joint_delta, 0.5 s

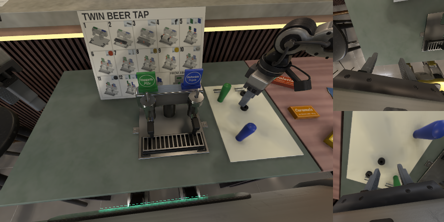R joints 111 70 -122 114 -89 76 8, 383 -321 73, -1 0 -100, -57 82 0, 49. L joints 95 72 -73 128 -75 106 -142, 321 274 211, 0 0 -100, -34 -94 0, 59. Torso joints 333. Base. Head -6 55. Camera 112 -8 429, 57 -6 -82, -10 -99 0

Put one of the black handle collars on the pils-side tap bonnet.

R469509468459476445359500 L502499501499502502500500 T498 B500500500 E499500
